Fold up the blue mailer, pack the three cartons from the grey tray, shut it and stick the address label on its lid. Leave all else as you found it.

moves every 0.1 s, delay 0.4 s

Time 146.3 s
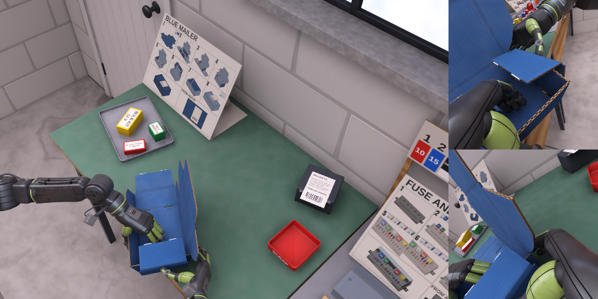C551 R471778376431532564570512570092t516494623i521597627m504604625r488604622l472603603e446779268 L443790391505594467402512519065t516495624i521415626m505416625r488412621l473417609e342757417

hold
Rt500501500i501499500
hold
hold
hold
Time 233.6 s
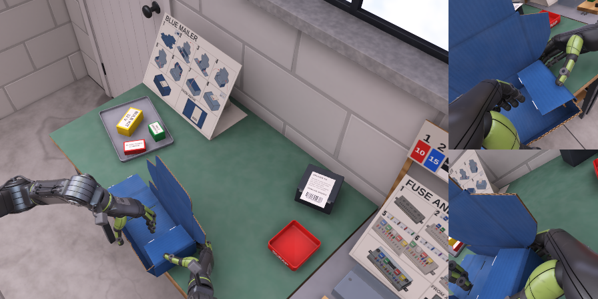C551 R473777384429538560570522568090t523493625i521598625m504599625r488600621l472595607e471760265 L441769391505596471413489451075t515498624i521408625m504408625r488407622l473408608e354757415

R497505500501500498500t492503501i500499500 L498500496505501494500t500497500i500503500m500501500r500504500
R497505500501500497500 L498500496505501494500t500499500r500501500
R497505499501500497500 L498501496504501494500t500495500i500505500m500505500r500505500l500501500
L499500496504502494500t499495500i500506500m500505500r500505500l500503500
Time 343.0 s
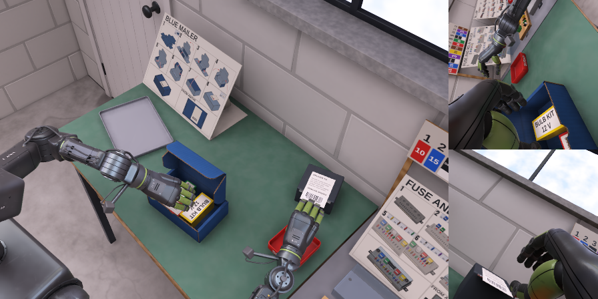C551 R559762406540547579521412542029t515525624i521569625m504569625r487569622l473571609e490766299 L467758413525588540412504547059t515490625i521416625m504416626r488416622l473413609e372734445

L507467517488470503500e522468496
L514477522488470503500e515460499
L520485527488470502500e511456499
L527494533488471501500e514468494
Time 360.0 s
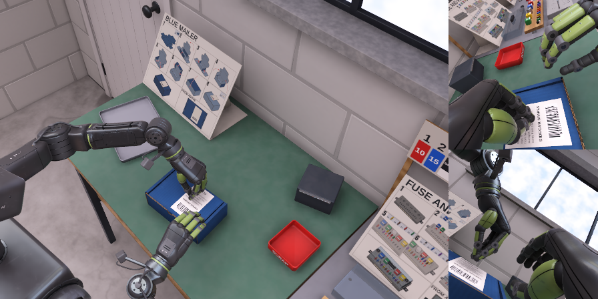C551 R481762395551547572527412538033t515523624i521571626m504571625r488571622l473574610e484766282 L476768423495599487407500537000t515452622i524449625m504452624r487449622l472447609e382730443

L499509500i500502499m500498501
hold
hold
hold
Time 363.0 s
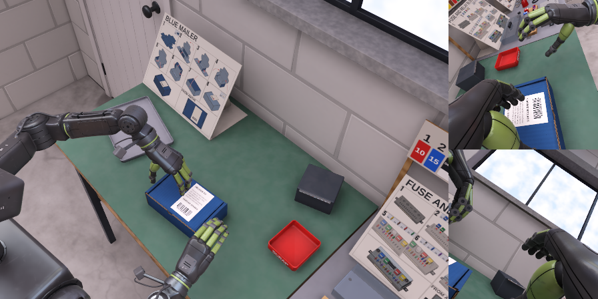C551 R494759384552547572527412538083t515498624i521596625m504596626r488596622l473594607e492750270 L462757425495599487408500538083t515502625i521404626m504404625r488404622l473407608e369726449

done
